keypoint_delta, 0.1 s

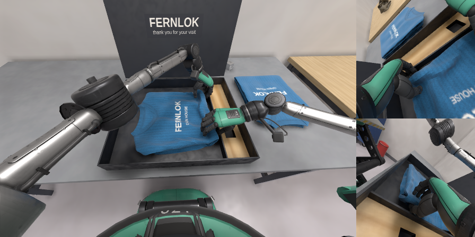R 130 416 226, -34 94 -1, -94 -34 -5, 28, tips 15 26 124, 21 69 125, 4 68 125, -13 69 122, -27 70 110. L 114 418 437, -14 99 -1, -99 -14 -5, 29, tips 15 -25 124, 21 -69 125, 4 -68 125, -13 -69 122, -27 -71 109. Base. Camera 460, 1 81 58, 100 -1 0

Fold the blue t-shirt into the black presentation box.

R500494500508504500492498499t500494500i500504500m500504500r500504500l500505500 L501494501493500498508502499t500504500i500496500m500496500r500496500l500496500 B500500500
